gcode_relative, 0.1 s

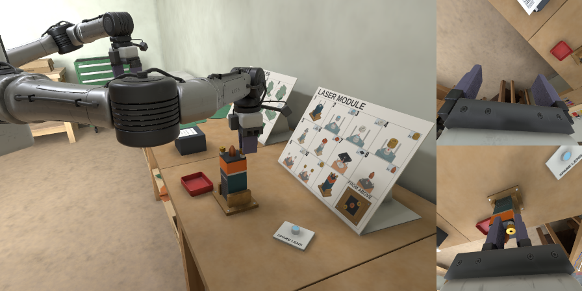R 452 -570 179, 0 0 -100, -64 -77 0, 22. L 441 -80 331, 0 0 -100, 0 -100 0, 94. Base. Camera -128 -963 495, 69 60 -40, 63 -77 -6

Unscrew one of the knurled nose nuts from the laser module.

T1 G91 G1 X-2.8 Y-1.5 Z-0.1 A0.0 B0.0 C-12.6 S31.9
